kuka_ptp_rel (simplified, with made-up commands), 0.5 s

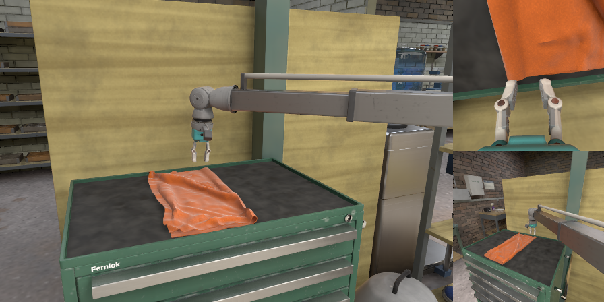R joints -32 300 302 0 -86 49, 977 587 1008, 7 4 -100, 28 96 6, 28. Torso joints 703. Camera 56 1113 1306, 80 -55 -25, -56 -83 0

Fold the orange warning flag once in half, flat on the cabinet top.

PTP_REL {A1 0.60, A2 -0.7, A3 -0.7, A4 -0.08, A5 -3.40, A6 -3.66}
GRIP(30.0)
SET_torso({t1 -1.2})
